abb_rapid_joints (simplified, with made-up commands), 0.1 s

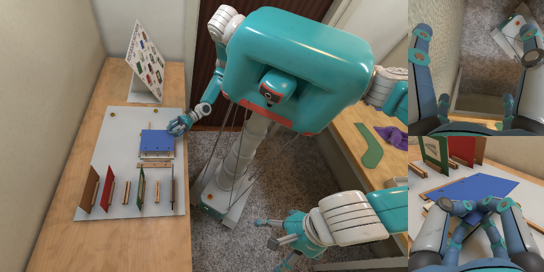R joints -43 8 -15 109 56 27 77, 269 -342 70, 94 -30 -13, -32 -74 -59, 1, tips 0 -7 119, 8 0 119, 0 7 119, -7 0 119. L joints 97 46 -94 83 -73 76 -37, 518 179 298, 0 0 -100, 0 -100 0, 126, tips 0 73 123, 73 0 123, 0 -73 123, -73 0 123. Torso joints 606. Base. Camera 714 -18 793, -57 -20 -79, -48 87 13
T_ROB_R: MoveAbsJ [-43.3,7.7,-14.8,109.0,55.7,26.8,77.3], v10, fine, tool0;
T_ROB_R: g_MoveTo 1.1;
T_ROB_R: Set_thumb [0.0,-7.3,119.0];
T_ROB_R: Set_index [8.2,0.0,119.3];
T_ROB_R: Set_middle [0.0,7.2,118.8];
T_ROB_R: Set_ring [-7.2,0.0,119.2];
T_ROB_L: MoveAbsJ [97.1,46.3,-94.4,83.5,-73.5,76.0,-37.1], v10, fine, tool0;
T_ROB_L: g_MoveTo 126.1;
T_ROB_L: Set_thumb [0.0,72.7,123.1];
T_ROB_L: Set_index [72.8,0.0,123.1];
T_ROB_L: Set_middle [0.0,-72.8,123.1];
T_ROB_L: Set_ring [-72.8,0.0,123.1];
Set_torso [605.9];
Set_base [0.0,0.0,0.0];

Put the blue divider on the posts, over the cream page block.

T_ROB_R: MoveAbsJ [-41.6,5.4,-14.9,107.6,55.9,26.4,75.8], v150, fine, tool0;
T_ROB_R: g_MoveTo 0.0;
T_ROB_R: Set_thumb [0.0,2.8,112.7];
T_ROB_R: Set_index [-13.8,3.0,102.3];
T_ROB_R: Set_middle [2.0,-12.8,102.8];
T_ROB_R: Set_ring [12.8,3.0,104.1];
T_ROB_L: MoveAbsJ [97.1,46.3,-94.4,83.6,-73.5,76.0,-37.0], v10, fine, tool0;
